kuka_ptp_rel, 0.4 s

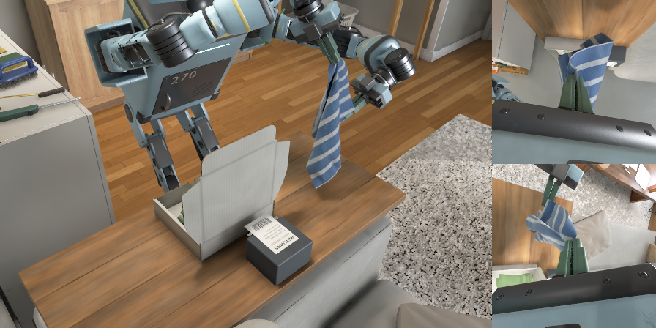R joints 144 0 -72 57 91 -85 122, 610 84 417, 39 38 -84, 76 38 53, 2. L joints 110 42 -66 70 130 -83 -75, 600 185 218, -11 -83 -54, 98 -17 6, 2. Torso joints 342. Base. Camera 1263 -703 866, -61 49 -62, 61 79 3

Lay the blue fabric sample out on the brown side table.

R: PTP_REL {A1 -2.17, A2 3.59, A3 -0.59, A4 3.34, A5 -2.14, A6 2.46, A7 -2.96}
R: GRIP(0.0)
L: PTP_REL {A1 8.63, A2 5.74, A3 -2.48, A4 10.66, A5 -9.70, A6 5.82, A7 10.60}
L: GRIP(0.5)
